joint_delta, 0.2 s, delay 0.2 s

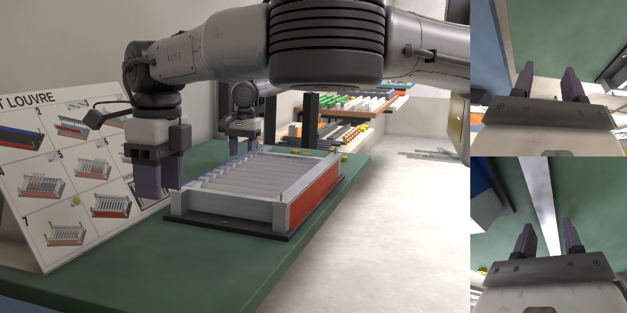R joints 88 48 -107 68 96 -72 -65, 615 -424 34, 0 0 -100, 99 -10 0, 45. L joints 104 58 -109 102 96 -82 36, 520 341 151, 0 0 -100, -11 -99 0, 48. Torso joints 267. Base. Camera 199 1008 365, 29 -93 -23, -95 -30 2

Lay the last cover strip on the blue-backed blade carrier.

R477491503486495518496489 B500500500
